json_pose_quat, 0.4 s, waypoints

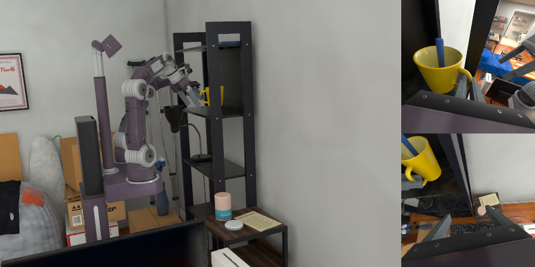R 376 -28 1264, 52 8 -85, 15 -99 1, 96. L 487 125 1278, 23 -87 -44, -97 -24 -4, 10. Camera -252 -1769 1455, 35 92 -18, 93 -37 -6
{"right": {"position": [0.376, -0.028, 1.264], "rotation": [0.018, -0.959, -0.074, -0.273], "gripper": 0.096}, "left": {"position": [0.487, 0.125, 1.278], "rotation": [0.313, 0.662, -0.531, 0.425], "gripper": 0.010}}

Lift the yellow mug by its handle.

{"right": {"position": [0.399, 0.014, 1.310], "rotation": [0.048, -0.905, -0.106, -0.410]}, "left": {"position": [0.445, 0.123, 1.289], "rotation": [0.325, 0.641, -0.556, 0.417], "gripper": 0.000}}
